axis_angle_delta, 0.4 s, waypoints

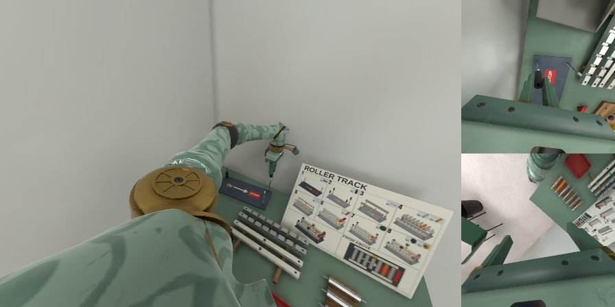R 379 -161 1356, 0 0 -100, 0 100 0, 110. L 470 603 963, 0 0 -100, -81 -58 0, 17. Base. Head 72 32. Camera 79 85 1443, 27 81 -53, 95 -31 0

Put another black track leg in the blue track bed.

right position: 0.0 0.0 0.0; rotation: -0.24 0.88 0.42 0.1
left position: 0.1 -0.1 -3.0; rotation: 0.93 0.25 -0.26 0.3; gripper: 0.0
base: 0.0 0.0 0.0
head: -0.1 0.0
